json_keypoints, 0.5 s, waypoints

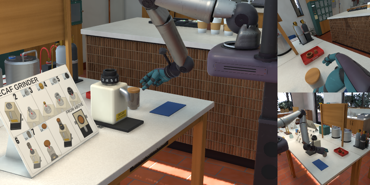R 505 -144 114, 68 33 -65, 44 -90 -1, 79, tips 15 0 125, 23 93 125, 6 93 125, -10 41 66, -22 39 60. Base. Camera -216 1616 675, 37 -88 -30, -92 -39 1
{"arm": {"points": [423.8, -184.3, 192.7, 483.9, -99.9, 114.7, 527.0, -188.5, 114.1], "thumb": [15.3, -0.3, 124.8], "index": [23.5, 93.1, 125.3], "middle": [6.4, 93.3, 125.5], "ring": [-9.6, 40.6, 65.7], "little": [-21.6, 39.2, 59.6]}, "base": [0.0, 0.0, 0.000]}

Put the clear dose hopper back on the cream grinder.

{"arm": {"points": [459.3, -165.4, 154.1, 521.1, -84.4, 76.0, 560.8, -166.0, 75.5], "thumb": [15.3, 4.2, 124.8], "index": [23.5, 89.4, 125.2], "middle": [6.4, 89.9, 125.0], "ring": [-9.7, 40.6, 65.8], "little": [-21.4, 39.3, 59.6]}, "base": [0.0, -0.1, 0.000]}
